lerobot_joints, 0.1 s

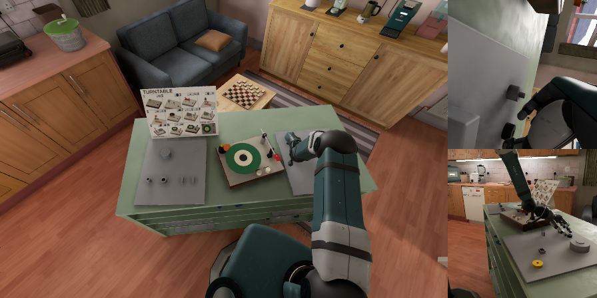R joints -17 79 79 -39 -66, 739 180 30, 72 -36 -59, 44 90 0, 20, tips 15 23 125, 15 72 126, 6 43 74. Torso joints 806. Base. Head 32 58. Camera -2 210 903, 45 28 -85, 53 -85 0
{"j1.pos": -16.9, "j2.pos": 78.6, "j3.pos": 79.0, "j4.pos": -39.4, "j5.pos": -66.1, "grip.pos": 20, "thumb_x.pos": 15.2, "thumb_y.pos": 22.7, "thumb_z.pos": 124.6, "index_x.pos": 15.2, "index_y.pos": 71.5, "index_z.pos": 125.9, "middle_x.pos": 6.1, "middle_y.pos": 43.2, "middle_z.pos": 74.1, "t1.pos": 806.1, "forward.pos": 0.0, "left.pos": 0.0, "turn_left.pos": 0.0, "pan.pos": 32.0, "tilt.pos": 58.0}

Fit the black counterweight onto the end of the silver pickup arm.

{"j1.pos": -16.2, "j2.pos": 80.7, "j3.pos": 75.6, "j4.pos": -38.0, "j5.pos": -66.2, "grip.pos": 20, "thumb_x.pos": 15.2, "thumb_y.pos": 22.4, "thumb_z.pos": 124.6, "index_x.pos": 15.0, "index_y.pos": 71.2, "index_z.pos": 126.0, "middle_x.pos": 6.0, "middle_y.pos": 43.2, "middle_z.pos": 74.1, "t1.pos": 806.1, "forward.pos": 0.0, "left.pos": 0.0, "turn_left.pos": 0.0, "pan.pos": 32.2, "tilt.pos": 58.0}
